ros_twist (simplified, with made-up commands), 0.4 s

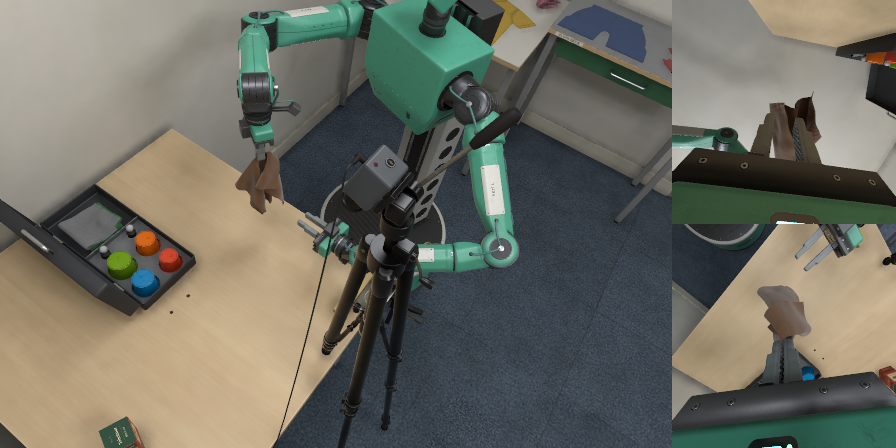R 662 45 409, 0 6 -100, 27 96 6, 2. L 579 156 182, 27 -96 -3, 96 27 0, 25. Base. Camera 1139 850 1418, -41 -42 -81, -80 59 11

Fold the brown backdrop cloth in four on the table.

right_twist: {linear: {x: 0.010, y: 0.008, z: 0.004}, angular: {x: 0.01, y: -0.03, z: 0.46}}
right_gripper: {position: 0.001}
left_twist: {linear: {x: 0.001, y: -0.003, z: 0.000}, angular: {x: -0.05, y: -0.01, z: -0.02}}
left_gripper: {position: 0.025}
cmd_vel: {linear: {x: 0.000, y: 0.000}, angular: {z: 0.000}}
